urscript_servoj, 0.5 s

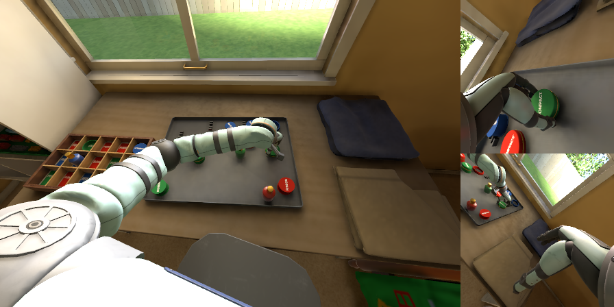R joints 88 147 -61 138 150 -66 9, 298 -365 341, -1 0 -100, 92 39 -1, 81, tips 13 -10 103, 18 89 104, 3 90 105. L joints 58 26 -54 92 51 -83 70, 548 6 21, 0 0 -100, -93 38 0, 36, tips 13 -5 105, 13 -70 105, 5 -37 58. Torso joints 201. Camera 157 24 549, 51 22 -83, 32 -95 -6
servoj([1.5323, 2.5677, -1.0676, 2.4013, 2.6105, -1.1594, 0.1636]) # right
rq_move(0) # right
set_thumb([0.013, -0.010, 0.103]) # right
set_index([0.018, 0.089, 0.104]) # right
set_middle([0.003, 0.090, 0.105]) # right
servoj([1.0180, 0.4597, -0.9450, 1.5999, 0.8988, -1.4425, 1.2153]) # left
rq_move(142) # left
set_thumb([0.013, -0.005, 0.105]) # left
set_index([0.013, -0.070, 0.105]) # left
set_middle([0.005, -0.037, 0.058]) # left
set_torso([0.201])

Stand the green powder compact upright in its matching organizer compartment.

servoj([1.5322, 2.5682, -1.0655, 2.4026, 2.6110, -1.1597, 0.1653]) # right
servoj([1.0816, 0.5599, -0.8443, 1.7580, 1.1066, -1.6364, 1.2629]) # left
rq_move(189) # left
set_thumb([0.014, -0.018, 0.104]) # left
set_index([0.014, -0.058, 0.104]) # left
set_middle([0.005, -0.037, 0.054]) # left
